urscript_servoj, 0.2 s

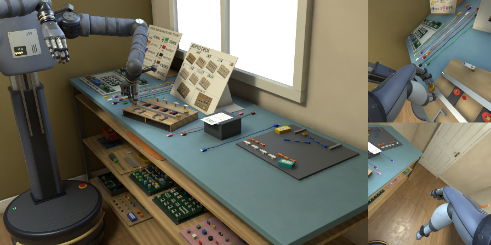R joints 113 8 -86 108 78 -96 99, 435 73 1168, 0 0 -100, 100 0 0, 96, tips 15 -12 123, 21 106 124, 4 106 125, -13 107 122, -28 104 102. L joints 59 76 -85 109 -88 102 28, 299 415 864, 0 0 -100, 100 -10 0, 26, tips 16 -26 125, 24 -67 125, 6 -67 125, -10 -41 63, -22 -40 58. Torso joints 725. Base. Camera 2042 -324 1544, -79 46 -40, 52 85 -5
servoj([1.9753, 0.1367, -1.4963, 1.8890, 1.3557, -1.6830, 1.7316]) # right
rq_move(0) # right
set_thumb([0.015, -0.012, 0.123]) # right
set_index([0.021, 0.106, 0.124]) # right
set_middle([0.004, 0.106, 0.125]) # right
set_ring([-0.013, 0.107, 0.122]) # right
set_little([-0.028, 0.104, 0.102]) # right
servoj([1.0250, 1.3267, -1.4783, 1.8963, -1.5363, 1.7717, 0.4917]) # left
rq_move(185) # left
set_thumb([0.016, -0.026, 0.125]) # left
set_index([0.024, -0.067, 0.125]) # left
set_middle([0.006, -0.067, 0.125]) # left
set_ring([-0.010, -0.041, 0.063]) # left
set_little([-0.022, -0.040, 0.058]) # left
set_torso([0.725])
set_base([0.000, 0.000, 0.0000])

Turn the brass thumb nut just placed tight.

servoj([0.9860, 1.3832, -1.4344, 1.8029, -1.3360, 1.6448, 0.7286]) # left
set_middle([0.006, -0.067, 0.126]) # left
set_ring([-0.010, -0.041, 0.065]) # left
set_base([0.000, 0.000, -0.0003])
